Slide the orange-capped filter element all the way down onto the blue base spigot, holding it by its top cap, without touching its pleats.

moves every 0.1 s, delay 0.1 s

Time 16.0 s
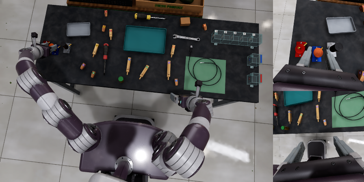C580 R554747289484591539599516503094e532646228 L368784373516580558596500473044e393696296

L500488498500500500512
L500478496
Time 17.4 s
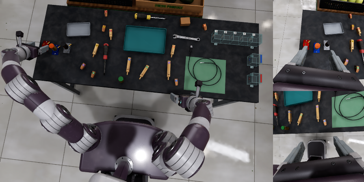C580 R554747289484591539599516503094e532646228 L365759362515580558596500474070e396677284

hold
hold
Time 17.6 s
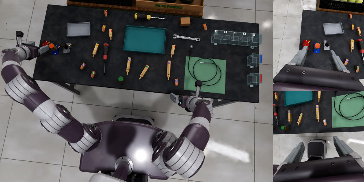C580 R554747289484591539599516503094e532646228 L365759362516580558596500474070e395677284

hold
hold
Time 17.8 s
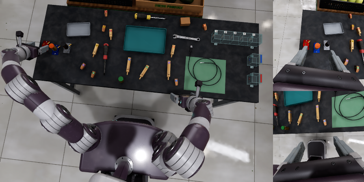C580 R554747289484591539599516503094e532646228 L365759362516580558596500474070e395677284

hold
hold
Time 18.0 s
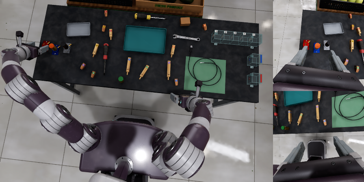C580 R554747289484591539599516503094e532646228 L365759362516580558596500474070e395677284

done
